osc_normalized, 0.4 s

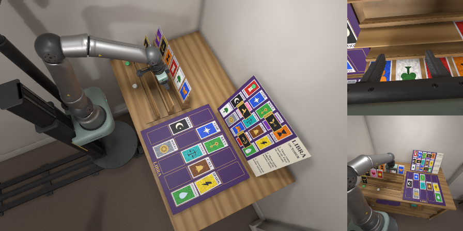R 484 -66 982, 19 -1 -98, 2 100 -1, 72. Camera 301 -595 1860, 16 35 -92, 91 -41 0

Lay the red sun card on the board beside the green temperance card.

[-0.080, 0.571, -0.019, -0.004, -0.398, -0.005, -0.31]
